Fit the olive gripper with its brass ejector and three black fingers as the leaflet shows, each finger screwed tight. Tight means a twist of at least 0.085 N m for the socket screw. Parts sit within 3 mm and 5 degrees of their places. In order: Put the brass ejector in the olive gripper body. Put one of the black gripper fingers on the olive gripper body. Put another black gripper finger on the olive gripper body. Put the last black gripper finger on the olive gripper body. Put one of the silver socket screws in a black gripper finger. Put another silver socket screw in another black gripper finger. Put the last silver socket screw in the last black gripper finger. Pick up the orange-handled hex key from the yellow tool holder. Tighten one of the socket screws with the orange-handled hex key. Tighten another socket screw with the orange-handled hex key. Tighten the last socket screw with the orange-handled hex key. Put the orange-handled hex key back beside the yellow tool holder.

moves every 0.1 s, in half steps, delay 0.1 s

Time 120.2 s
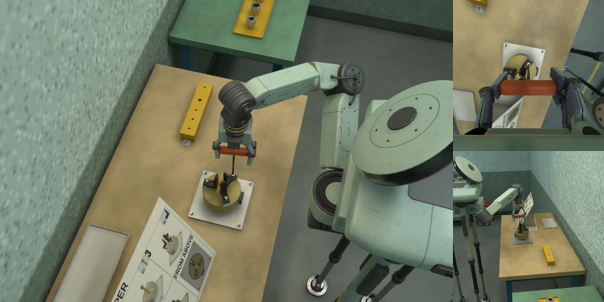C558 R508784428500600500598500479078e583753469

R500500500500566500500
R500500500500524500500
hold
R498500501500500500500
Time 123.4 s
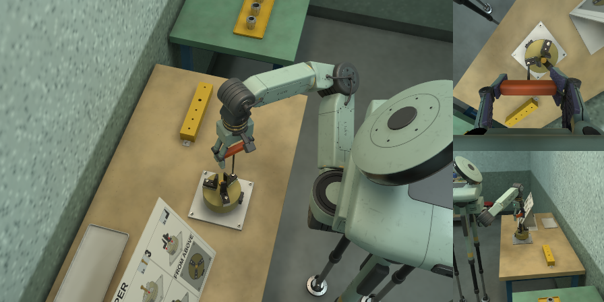C558 R508782428501600499418500443078e580755471

R500500500500394500500e505492497
R500500500500418500500e498500501
R500500500501446502500
R500502500500472500500
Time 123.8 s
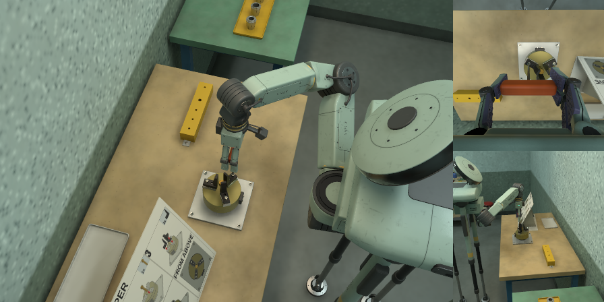C558 R508782428501600500478500402078e580755470

R500504500
R500506500
R500508500
R500506500
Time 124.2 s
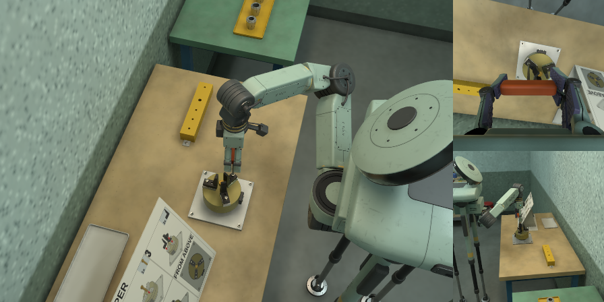C558 R508783428501600500490500400078e578758472

hold
hold
R500500500501544502500e525470484
R500500500500590500500e534460479
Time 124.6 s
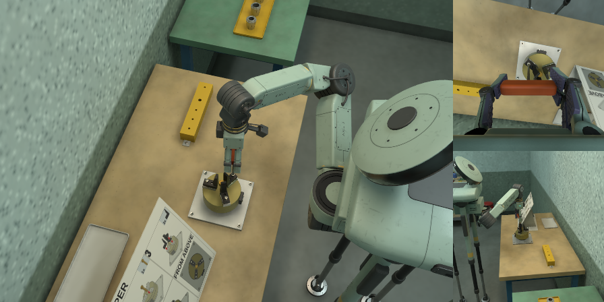C558 R508784428501600500490500400078e578758472

R500500500500608500500e520476487
R500500500500612500500e505494497
R500500500500610500500e500500500
R500500500501608502500e501504502
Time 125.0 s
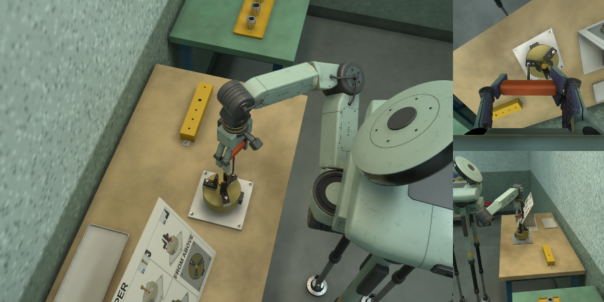C558 R508784427501600499426500433078e583752469

R500500500501610502500e502500499
R498500501500610500500e502500499
R498500501500608500500e502500499
R500500500501608502500e503502501
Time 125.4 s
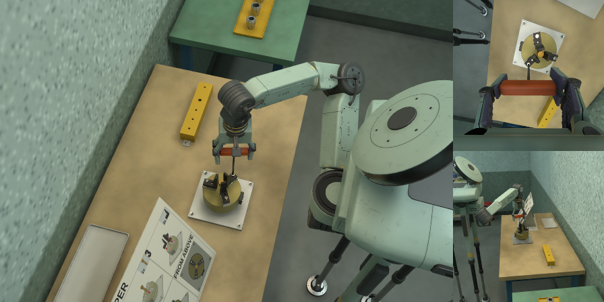C558 R508784427501600499400501509078e583753469

R500500500501610502500e501504502
R500500500501610502500e500500500
R498500501500610500500e500500500
R498500501500612500500e500500500
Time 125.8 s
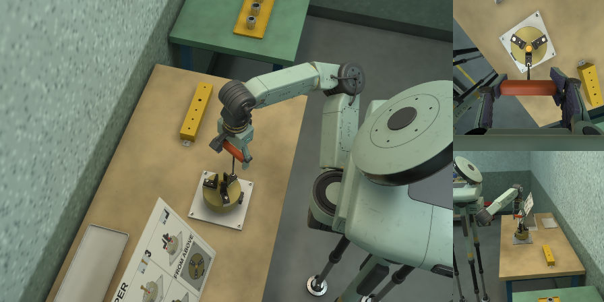C558 R508784427500600499437501578078e583753469

R500500500500610500500e498502501
R500500500501610502500e498502501
R500500500501608502500e502500499
R498500501500608500500e497500499
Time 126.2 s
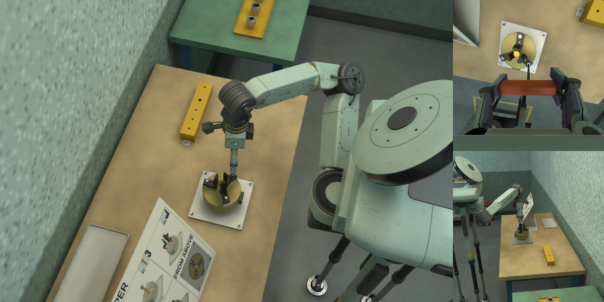C558 R508784427499600499515501599078e583753469

R498500501500610500500e497498499
R500500500500610500500e497500499
R500500500501612502500e498502501
R500500500500608500500e499498498
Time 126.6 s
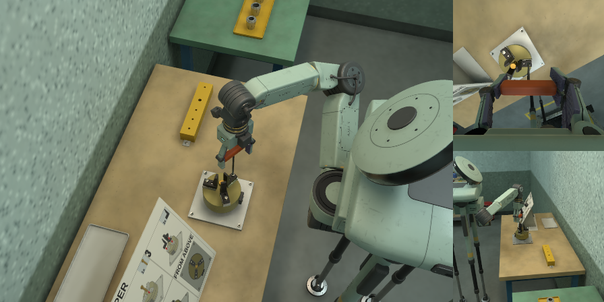C558 R508784428500600500582500557078e583753469

R500500500500610500500e497500499
R500500500500610500500e497500499
R500500500500608500500e497498499
R500500500500602500500e498500501
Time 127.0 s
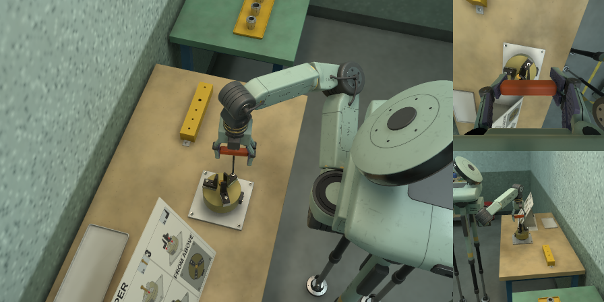C558 R508784427500600501598500479078e583753469

R500500500500566500500e496502502
R500500500500522500500
hold
hold
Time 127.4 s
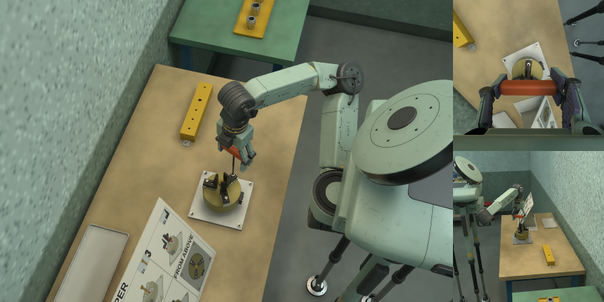C558 R508784427500600500577500436078e582753469

R500494500500492500500
R500488500500482500500e498494496
R500488500500472500500e498496496
R500494500500460500500e496500500
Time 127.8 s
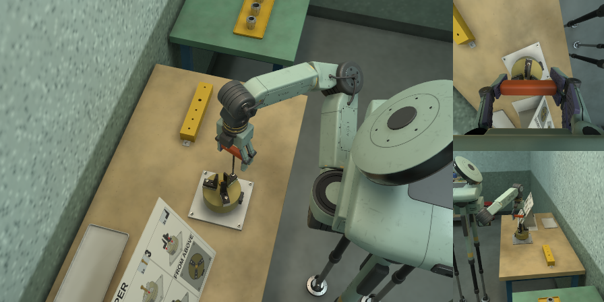C558 R508783427500600501581500441078e582752469

R498498501500432500500e493508504
R498500501501406502500e490514508
R500500500501394502500e489518508
R500500500500392500500e494510506
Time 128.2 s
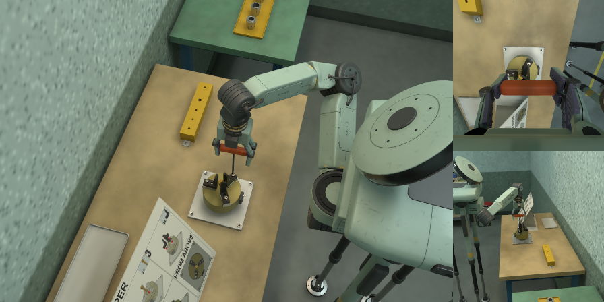C558 R508782428500600501599500486078e581754470

R500500500500392500500e502500499
R500500500500388500500e505496497
R500500500500392500500e500500500
R500500500500392500500e498502501
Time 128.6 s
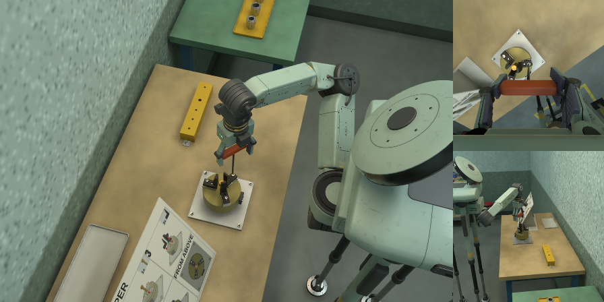C558 R508782428499600500572500570078e581755470

R500500500500388500500e504498498
R502500499500390500500e501504502
R502500499500392500500e499504503
R500500500500392500500e502498499
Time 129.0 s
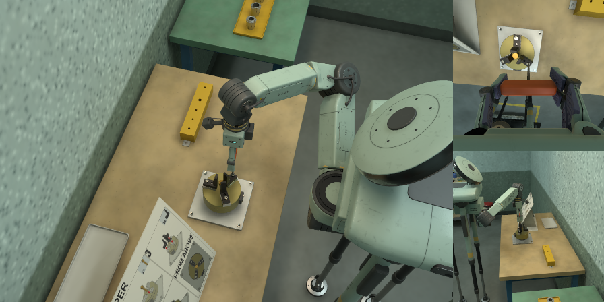C558 R508782428499600500508500600078e581756470

R500500500500388500500e500500500
R500500500500390500500e496504502
R500500500500390500500e500500500
R500500500500390500500e504494498
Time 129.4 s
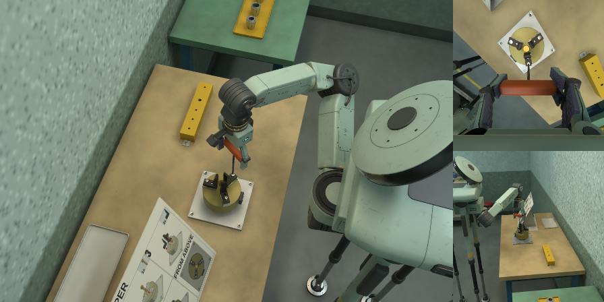C558 R508782427500600499433500574078e580756471

R500500500500392500500e500498500
R500500500500392500500e498500501
R500500500500390500500e501496497
R500500500500390500500e496500500
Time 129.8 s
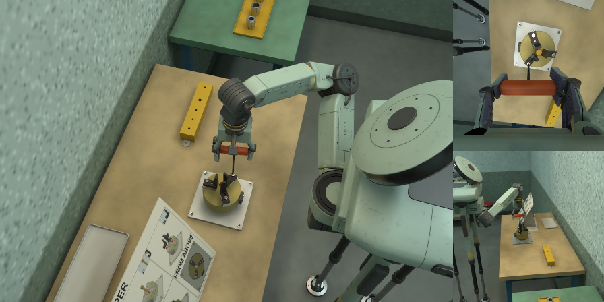C558 R508783428500600499400500500078e580756471

R500500500500390500500e496502502
R500500500500390500500e499496498
R500500500500390500500e499498498
R500500500500394500500e498500501
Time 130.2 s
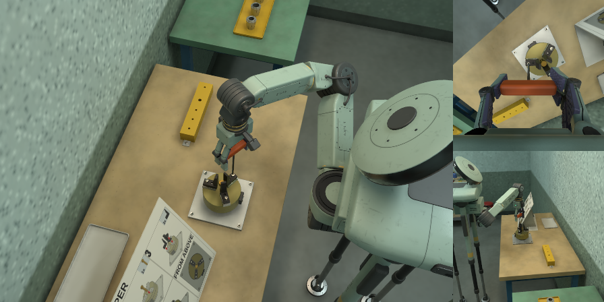C558 R508783428501600499431500428078e580756471

R500500500500416500500e493506504
R500500500500446500500e498502501
R500502500500472500500e509490495
R500502500e514484492
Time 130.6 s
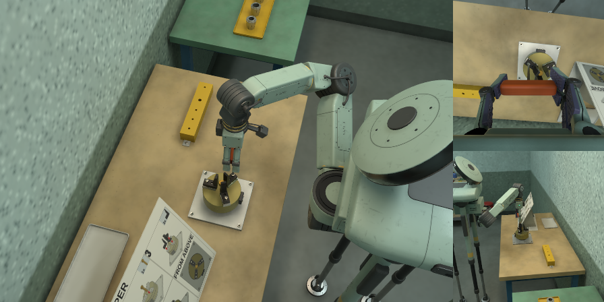C558 R508783427501600500486500401078e579756471

R500506500e509492495
R500508500e504500500
R500506500
hold
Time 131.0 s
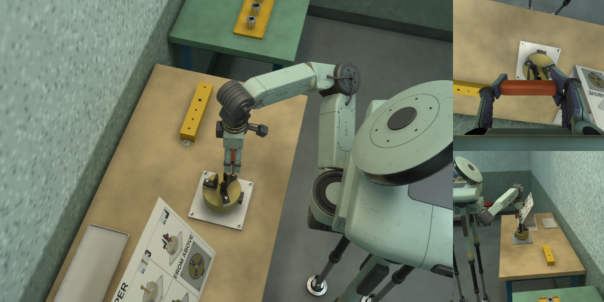C558 R508784427501600500490500400078e581754470

hold
R500500500500498500500
hold
hold
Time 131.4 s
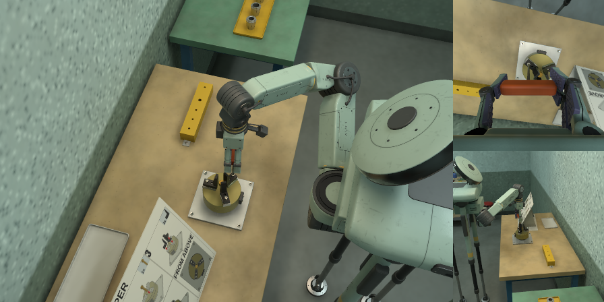C558 R508784427501600500491500400078e581755470

R500500500500546500500e513484491
R500500500500592500500e513484491
R500500500500612500500e509492495
R500500500500608500500e504500500
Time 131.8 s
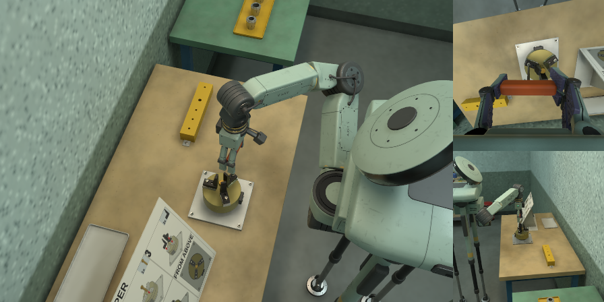C558 R508784427501600500441500419078e583752469

R500500500500610500500e504500500
R500500500500612500500e500502500
R500500500500610500500e503502501
R500500500500610500500e501504502
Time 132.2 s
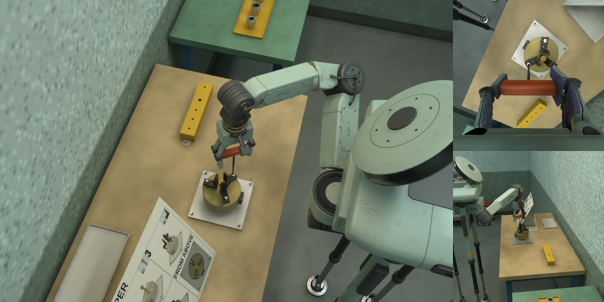C558 R508784427501600499402500478078e583752469

R500500500500610500500e501504502
R500500500500612500500e502500499
R500500500500612500500e502500499
R500500500501610502500e500502500
